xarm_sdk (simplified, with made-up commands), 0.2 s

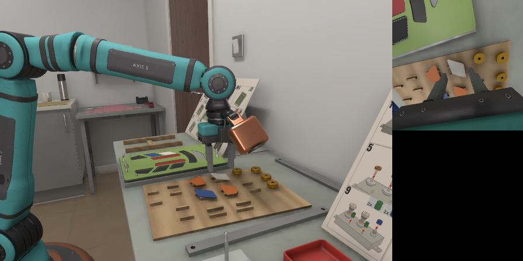R 557 -493 49, 0 0 -100, 93 -37 0, 50. Camera 112 -980 310, 58 78 -24, 79 -61 -4
arm.set_servo_cartesian([557.4, -493.4, 49.4, 180.0, -0.1, 68.6])
arm.set_gripper_position(383)

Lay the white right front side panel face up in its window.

arm.set_servo_cartesian([557.9, -492.3, 40.9, 180.0, -0.1, 68.6])
